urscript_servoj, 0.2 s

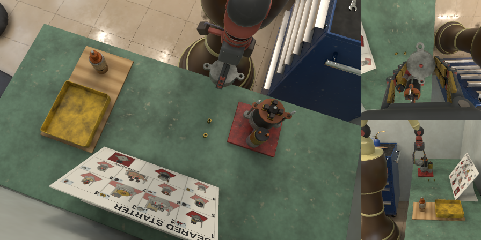R joints 3 8 41 102 1 29 -89, 500 -21 1055, 0 1 -100, -100 9 0, 78. Torso joints 405. Base. Camera 871 -75 1741, -27 -5 -96, -23 97 1
servoj([0.0523, 0.1419, 0.7092, 1.7791, 0.0253, 0.5048, -1.5561])
rq_move(104)
set_torso([0.405])
set_base([0.000, 0.000, 0.0000])

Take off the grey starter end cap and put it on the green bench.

servoj([0.0828, 0.2176, 0.7602, 1.7497, 0.0025, 0.4065, -1.5661])
rq_move(139)
set_base([0.000, 0.000, -0.0001])
